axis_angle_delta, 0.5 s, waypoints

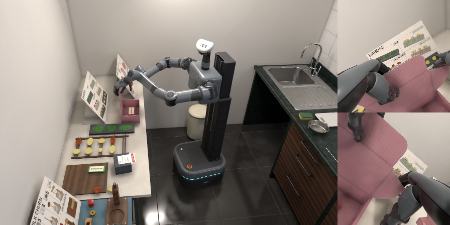R 635 -312 162, 17 -4 -98, 96 -20 17, 87, tips 16 -5 124, 28 99 125, 6 99 125, -17 99 121. L 694 -163 235, 4 -16 -99, -98 19 -7, 6, tips 18 -37 122, 25 -59 123, 6 -60 124, -14 -63 121. Base. Camera 884 1717 1475, -24 -75 -61, -96 29 3

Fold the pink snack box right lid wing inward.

right position: 0.0 0.0 0.0; thumb: 0.0 0.0 0.0; index: 0.0 -0.1 0.0; middle: 0.0 0.0 0.0; ring: 0.0 0.0 0.0
left position: 0.0 0.0 0.0; rotation: 0.20 -0.13 0.97 0.9; gripper: 0.8; thumb: -0.1 0.7 0.2; index: 0.0 0.3 0.1; middle: 0.0 0.6 0.1; ring: 0.1 0.9 0.0
base: 0.0 0.0 0.0
